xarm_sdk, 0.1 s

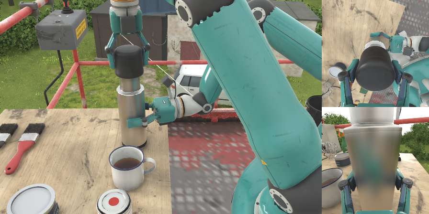R 537 190 107, 50 87 0, 87 -50 0, 72. L 529 177 270, 0 0 -100, -54 -84 0, 72. Camera 1 594 562, 59 -60 -54, -71 -70 -1
right.set_servo_cartesian([536.8, 189.6, 106.6, -40.4, -89.9, -79.5])
right.set_gripper_position(633)
left.set_servo_cartesian([529.2, 177.2, 269.6, -179.8, -0.1, -32.5])
left.set_gripper_position(636)

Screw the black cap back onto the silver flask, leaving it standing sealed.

right.set_servo_cartesian([536.6, 189.5, 107.8, -25.8, -89.9, -94.1])
right.set_gripper_position(558)
left.set_servo_cartesian([528.7, 177.1, 251.4, -179.9, 0.0, -30.3])
left.set_gripper_position(554)
